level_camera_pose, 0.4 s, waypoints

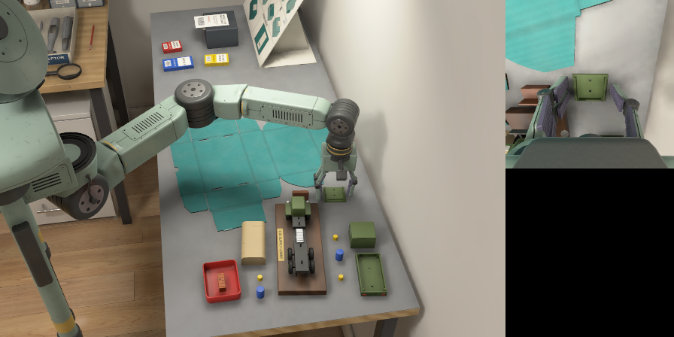R 194 1165 1119, -1 100 0, 100 1 0, 70. Base. Camera 1183, -1 69 72, 100 2 0
R548791530499600500600501500070 B500500500

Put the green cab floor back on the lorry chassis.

R549791530500600500600500500051
